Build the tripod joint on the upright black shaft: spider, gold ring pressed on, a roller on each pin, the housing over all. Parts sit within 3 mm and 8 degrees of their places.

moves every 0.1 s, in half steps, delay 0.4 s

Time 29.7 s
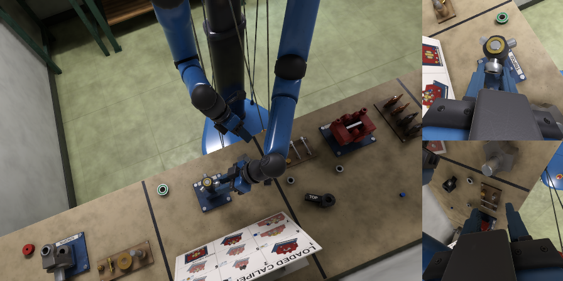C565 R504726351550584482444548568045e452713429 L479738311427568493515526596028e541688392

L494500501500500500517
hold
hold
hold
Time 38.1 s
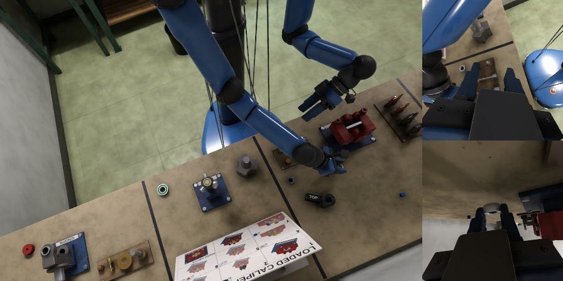C565 R592761332573569500492508599029e493701383 L555727371430564468497542591045e557714454

R410454497475492479500
R408458498476494482500
R406460499475496484500
R403464500473496483500
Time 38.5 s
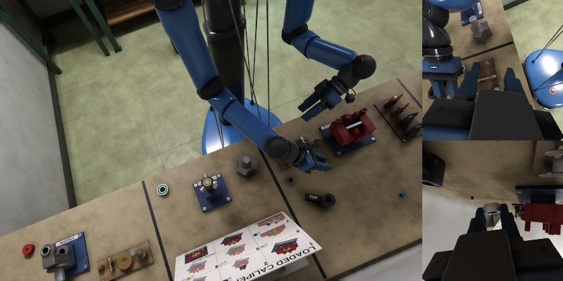C565 R574748331581558493487529595029e475710394 L555727371430564468497542591045e557714454

R401468498473496483500
R400474500473498483500
R400478500470500483500
R399482502470500483500
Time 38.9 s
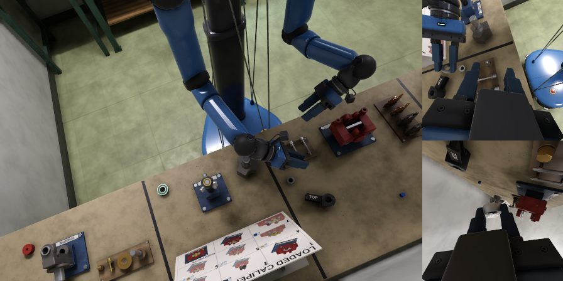C565 R553739331589544487488548587029e462714406 L555727371430563468497542591045e557714454

R398486503472502484500
R398490503471502486500
R397494505468504487500
R397498505468504487500 L500500500
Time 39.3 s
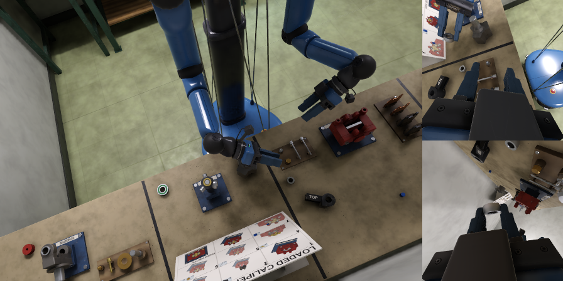C565 R530733331594529480495567574029e456714418 L555727371430564468497542591045e557714454

R398504508468506487500
R397506505468508487500
R398508503468508487500
R403510500467510488500
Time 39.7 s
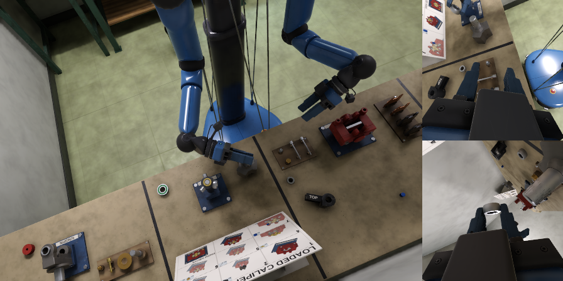C565 R510731332595516474503581559029e457713426 L555727371430564468497542591045e557714454

R411512495468512491500
R424508485471514493500
R441504477475514494500
R463502476482510495500
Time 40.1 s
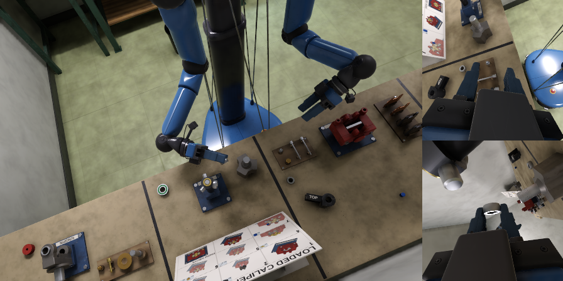C565 R484733333594497467516593534029e461714424 L555727371430564468497542591045e557714454

R481498481489506498500
R492498490
R498500496498502499500
hold
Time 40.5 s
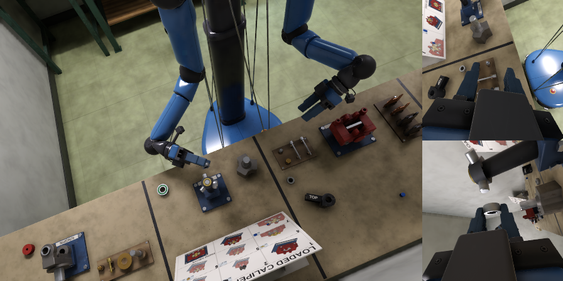C565 R470734330590485460522596515029e458714416 L555727371430564468497542591045e557714454

hold
R503498492
R506500483
R510500478500498500500
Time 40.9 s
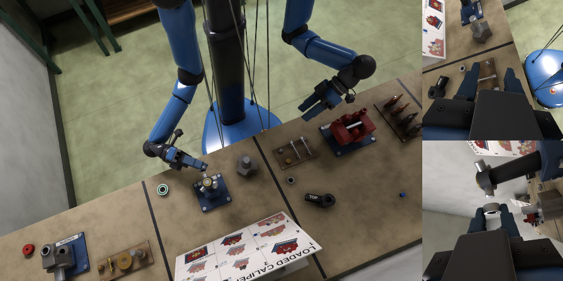C565 R468734328589482458524597509029e456714414 L555727371430564468497542591045e557714454

R509500475
R508500477
R509498479
R506498487
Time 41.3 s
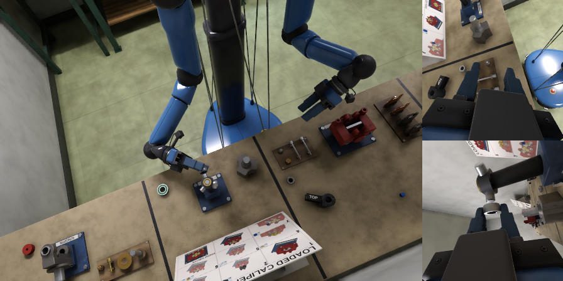C565 R469734325589482458524597509029e456714413 L555727371430564468497542591045e557714454

hold
hold
hold
R502500497500500500516
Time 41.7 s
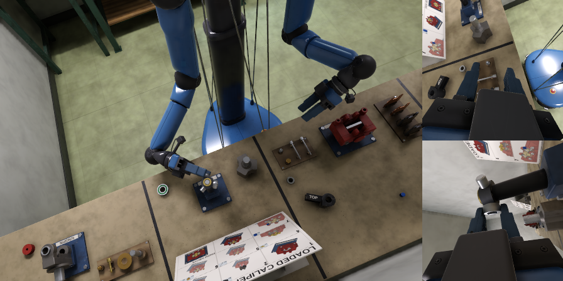C565 R471734320589482459524597509029e454714409 L555727371430564468497542591045e557714454

hold
hold
hold
hold
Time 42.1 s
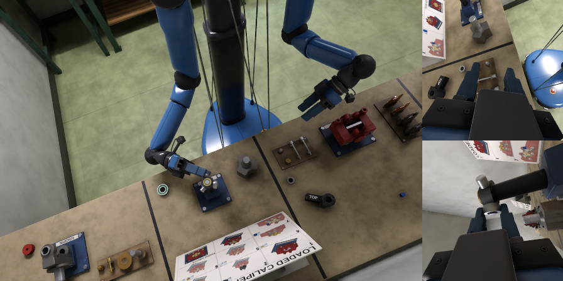C565 R471734320589482459524597509029e454714409 L555727371430564468497542591045e557714454

hold
hold
R499498502
R499498502
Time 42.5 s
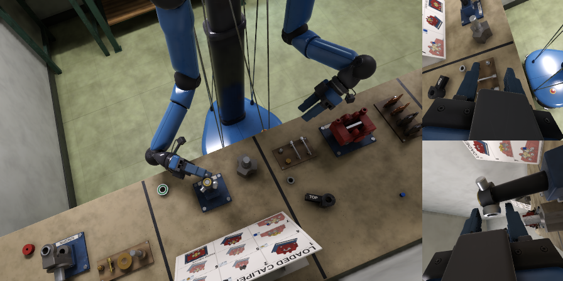C565 R471734320589482459524597509045e454714409 L555727371430564468497542591045e557714454

R495500511
R493500522502500501500
R494500527505498503500
R498498529509496504500
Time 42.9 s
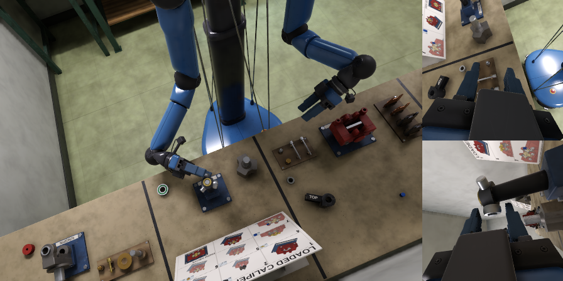C565 R471734320589482459524597509045e454714409 L555727371430564468497542591045e557714454

R510490525519494507500
R524482518527492510500
R541474510530490509500
R553468503531490511500
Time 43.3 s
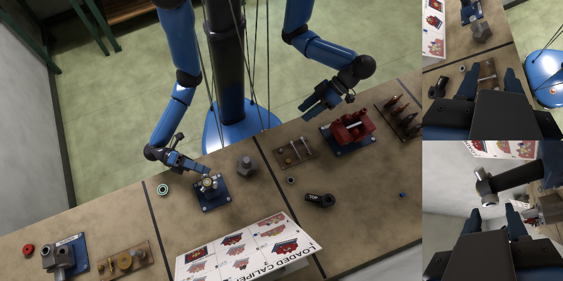C565 R470734324590484459523597511045e455714412 L555727371430564468497542591045e557714454

R560470498532492513500
R565472494532494513500
R571478493533494512500
R575484491533494512500
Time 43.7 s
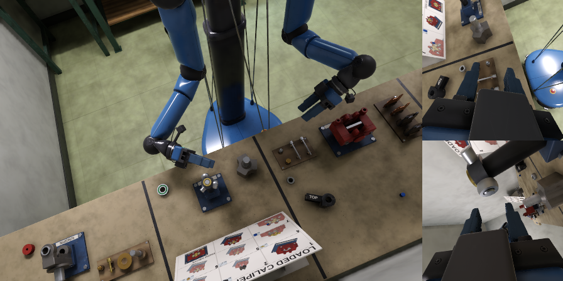C565 R475731328593497463515594530045e459714418 L555727371430564468497542591045e557714454

R577494490531496511500
R580502490531496511500
R580510490532496513500
R580518490534496514500
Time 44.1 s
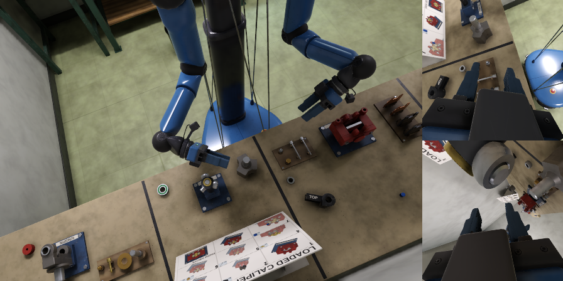C565 R490725327594516469503584553045e459714421 L555727371430564468497542591045e557714454

R579528491532496513500
R578538493532496513500
R577544495534496514500
R574550495534496514500
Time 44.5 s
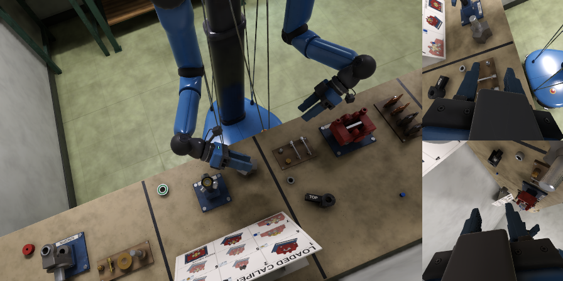C565 R510725325592533480493566575045e457714417 L555727371430564468497542591045e557714454

R570556498531494515500
R567560500531494515500
R562562499532494516500
R557560501530492517500
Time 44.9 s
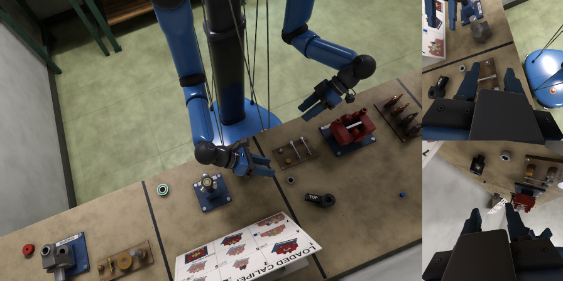C565 R527734324588547492484544588045e458714407 L555727371430564468497542591045e557714454

R547556501526492515500
R537548502525492513500
R522534502517494511500
R512520500510496506500
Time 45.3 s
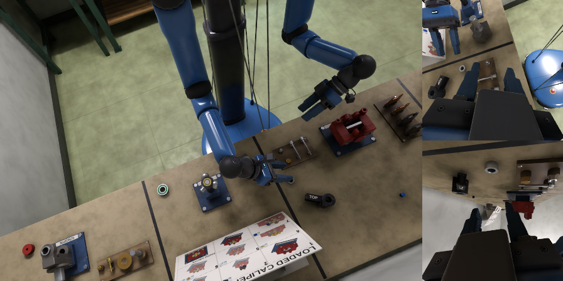C565 R540746324583556507477522595045e464712394 L555727371430564468497542591045e557714454

R505510503505498503500
R502502501
hold
hold
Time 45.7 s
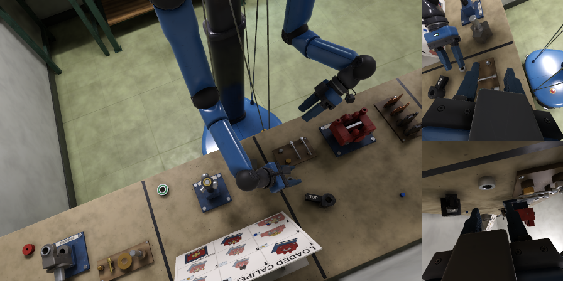C565 R549757324576561523470501595045e471707383 L555727371430564468497542591045e557714454

hold
R495518497
R491536492
R494532494
R497522498
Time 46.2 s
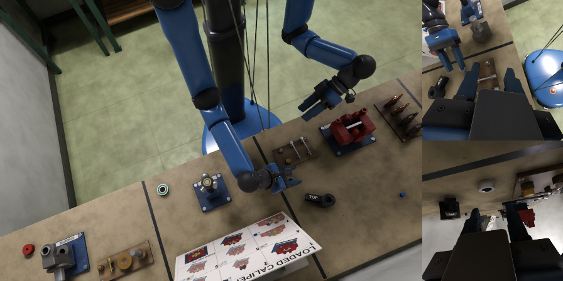C565 R550758324575562524469500595045e472706381 L555727371430564468497542591045e557714454

R498520499
R500518500
R499510502
hold
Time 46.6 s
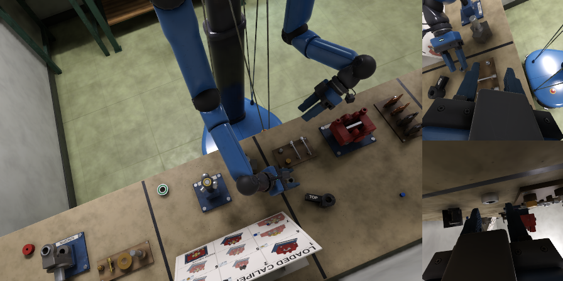C565 R549763323575561524469500595045e473705379 L555727371430564468497542591045e557714454

R500500500
R500500500500500500460
R500500500500500500460
R500498500500500500460
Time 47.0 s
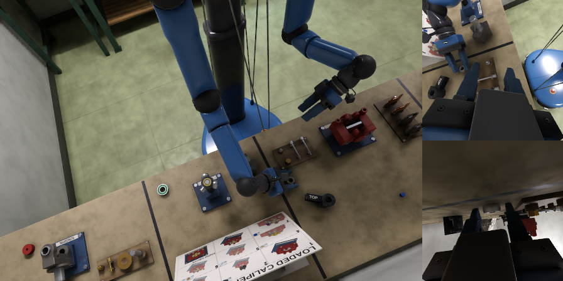C565 R548767323575562524469500595045e473705378 L555727371430564468497542591045e557714454

hold
R500500500500500500462
hold
hold
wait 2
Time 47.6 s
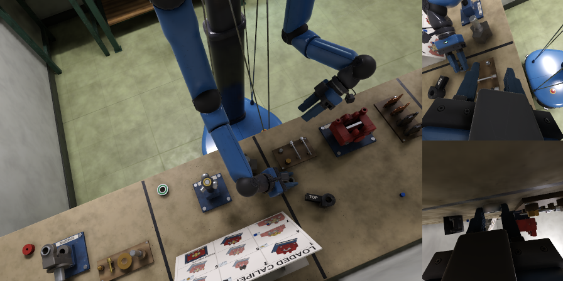C565 R548767323575562524469500595029e473705378 L555727371430564468497542591045e557714454

hold
R500490500 L488500492501500498500
R500480500502500501500 L475502484505498496500
R498480499506506502500 L456504472509496494500
R497482498513512501500 L441506462512494489500
R493482493518516502500 L431508456517492485500
R490478486522520502500 L426510453520492484500
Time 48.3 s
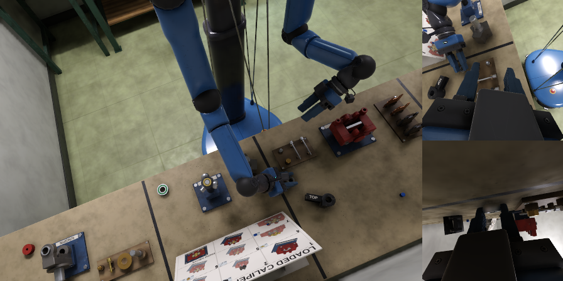C565 R548766323575562524469500595028e473705378 L554727370430564468497542591045e557714454

R484474480525524502500 L425512450520492484500
R478470474525524502500 L425512450520490484500
R472466470526524500500 L424512451520490484500
R468460465526524500500 L424512451519492486500
